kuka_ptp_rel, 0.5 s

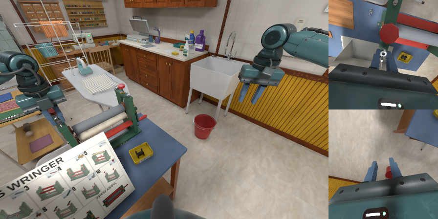R joints 105 51 -95 81 99 -99 46, 518 -320 353, 0 1 -100, 27 96 1, 34. L joints 104 66 -101 92 -84 93 69, 470 395 295, 0 1 -100, 69 -72 -1, 17. Torso joints 497. Base. Camera 115 -1 623, 79 -1 -62, -1 -100 0

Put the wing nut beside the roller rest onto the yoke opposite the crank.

R: PTP_REL {A1 -0.04, A2 -0.23, A3 -0.02, A4 -0.28, A5 -0.01, A6 -0.02, A7 -0.05}
L: PTP_REL {A1 -0.74, A2 -0.12, A3 -0.12, A4 -0.30, A5 -0.25, A6 -0.74, A7 -0.19}
L: GRIP(9.9)
